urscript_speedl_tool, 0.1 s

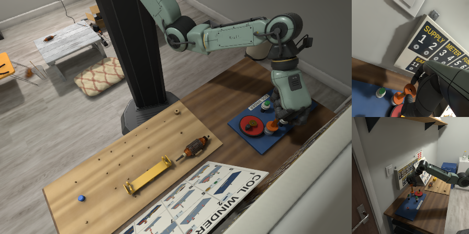R 315 531 341, 0 100 0, 30 0 -95, 19, tips 22 30 129, 23 82 131, 8 54 78, -13 51 69. Base. Camera 673, -4 84 54, 100 5 0

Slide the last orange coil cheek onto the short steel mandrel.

speedl(in_tool([0.003, 0.002, 0.017, 0.00, 0.00, 0.00]), a=5)
rq_move(247)
set_thumb([0.000, 0.000, 0.000])
set_index([0.000, 0.000, 0.000])
set_middle([0.000, 0.000, 0.000])
set_ring([0.000, 0.000, 0.000])
set_base([0.000, 0.000, 0.00])
